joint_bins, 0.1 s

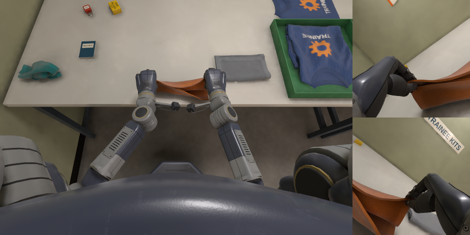R joints -5 -12 -8 95 128 13 -129, 505 -128 99, 60 2 -80, 80 4 60, 0, tips 15 40 125, 21 52 126, 4 51 125, -13 47 121, -28 49 109. L joints -55 -10 22 93 112 36 -101, 501 96 98, 60 3 -80, -80 -4 -60, 0, tips 14 -37 125, 20 -52 126, 2 -48 126, -13 -47 122, -28 -49 110. Torso joints 684. Base. Head 0 69. Camera 88 0 719, 36 0 -93, 0 -100 0

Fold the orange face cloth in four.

118 135 137 126 151 136 108 0 128 128 128 128 128 128 128 128 128 128 128 128 128 128 128 130 135 132 127 143 126 109 0 128 128 128 128 128 128 128 128 128 128 128 128 128 128 128 128 128 128 128 128 128
